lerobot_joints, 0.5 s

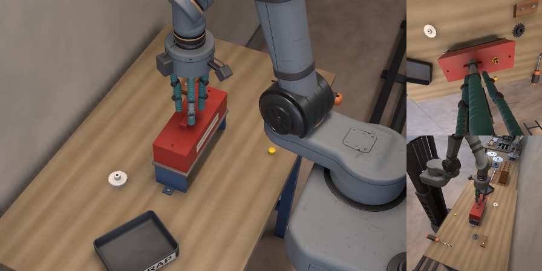R joints 8 8 11 132 -11 42 -56, 464 -93 173, 1 0 -100, 49 -87 1, 42. Torso joints 803. Base. Camera 70 694 1059, 28 -61 -74, -91 -42 0
{"j1.pos": 7.6, "j2.pos": 8.4, "j3.pos": 11.1, "j4.pos": 132.5, "j5.pos": -10.9, "j6.pos": 41.9, "j7.pos": -56.3, "grip.pos": 33, "t1.pos": 802.9, "forward.pos": 0.0, "left.pos": 0.0, "turn_left.pos": 0.0}

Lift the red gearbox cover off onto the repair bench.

{"j1.pos": 7.8, "j2.pos": 8.5, "j3.pos": 11.7, "j4.pos": 132.7, "j5.pos": -10.4, "j6.pos": 40.9, "j7.pos": -56.3, "grip.pos": 33, "t1.pos": 802.9, "forward.pos": 0.0, "left.pos": 0.1, "turn_left.pos": 0.0}
